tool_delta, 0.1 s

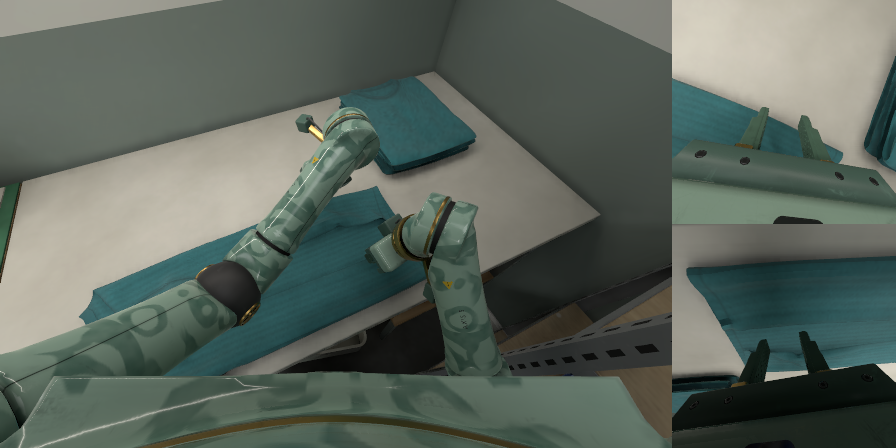R 89 481 238, -21 93 31, -82 0 -58, 42. L -34 468 409, -27 88 38, 82 0 57, 42. Base. Head 0 58. Camera 1353, 0 85 53, 100 0 0

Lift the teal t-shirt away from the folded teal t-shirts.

R500500500 L500500500 B501496447
